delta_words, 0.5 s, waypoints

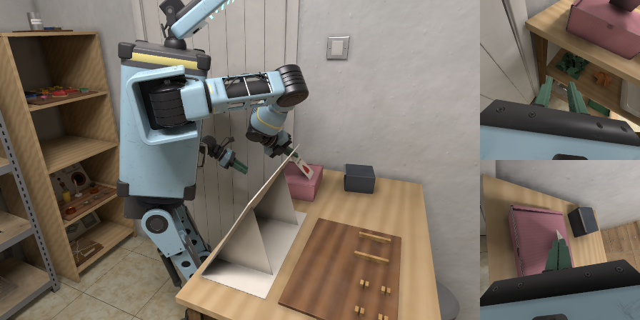R 210 476 1162, 76 61 23, 65 -71 -28, 0. L 6 599 1302, 81 58 -9, -11 0 -99, 30. Base. Camera 1418, -1 39 92, 100 3 0

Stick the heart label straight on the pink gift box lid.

R left 20 down 38 away 8 tipaway 0 close 1 L right 0 B500500500
